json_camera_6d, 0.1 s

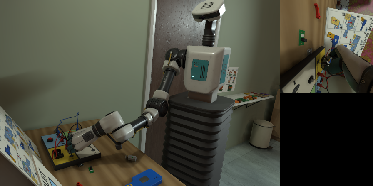R -292 245 826, -70 47 53, -50 21 -84, 2, tips 15 33 124, 16 55 126, 7 45 65, -10 42 58, -22 41 53. Base. Camera 501, 7 -97 -22
{"arm": {"position": [-0.292, 0.245, 0.826], "rotation": [0.506, 0.858, -0.088, -0.499, 0.208, -0.841], "gripper": 0.002, "thumb": [0.015, 0.033, 0.124], "index": [0.016, 0.055, 0.126], "middle": [0.007, 0.045, 0.065], "ring": [-0.010, 0.042, 0.058], "little": [-0.022, 0.041, 0.053]}, "base": [0.000, 0.000, 0.000]}

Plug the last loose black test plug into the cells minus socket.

{"arm": {"position": [-0.292, 0.247, 0.827], "rotation": [0.508, 0.857, -0.088, -0.499, 0.209, -0.841], "gripper": 0.000, "thumb": [0.016, 0.039, 0.123], "index": [0.017, 0.047, 0.124], "middle": [0.007, 0.045, 0.065], "ring": [-0.010, 0.042, 0.057], "little": [-0.021, 0.041, 0.053]}, "base": [0.000, 0.000, 0.000]}
